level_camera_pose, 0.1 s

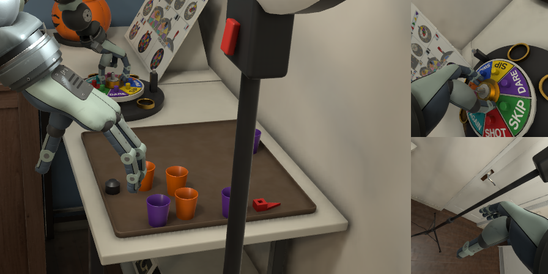R -100 350 620, 0 100 0, 100 0 -10, 81, tips 13 -10 103, 18 89 104, 3 90 105, -11 90 102. L -195 649 1624, 0 100 -1, -76 -1 -65, 48, tips 12 -8 105, 20 -69 106, 5 -68 105, -9 -34 50. Base. Camera 707, 3 44 90, 100 -6 0
R475588405500600500600500490081t500500500i500500500m500500500r500500500 L451662656500600499424499435048t500500500i500500500m500500500r500500500 B500500500

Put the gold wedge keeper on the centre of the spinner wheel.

L451662656500600499424499435049t501498500i500499500m500497499r501500504
